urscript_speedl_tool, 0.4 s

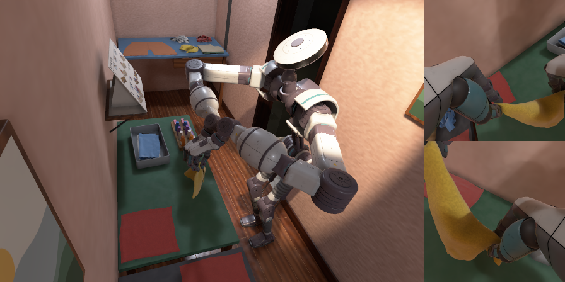R -29 952 997, 4 99 -15, -96 -1 -28, 0, tips 20 47 154, 28 66 156, 6 65 154. L -3 819 848, -1 100 0, 98 1 20, 0, tips 21 -44 154, 32 -63 155, 6 -64 154. Base. Camera 1110, 4 62 78, 100 -7 0

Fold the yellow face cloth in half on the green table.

speedl(in_tool([-0.058, 0.046, -0.087, -0.01, -0.25, 0.00]), a=5) # right
rq_move(255) # right
set_thumb([0.000, 0.000, 0.000]) # right
set_index([0.000, 0.000, 0.000]) # right
set_middle([0.000, 0.000, 0.000]) # right
speedl(in_tool([0.001, -0.040, 0.036, 0.00, 0.00, 0.00]), a=5) # left
rq_move(255) # left
set_thumb([0.000, 0.000, 0.000]) # left
set_index([0.000, 0.000, 0.000]) # left
set_middle([0.000, 0.000, 0.000]) # left
set_base([0.000, 0.000, 0.000])
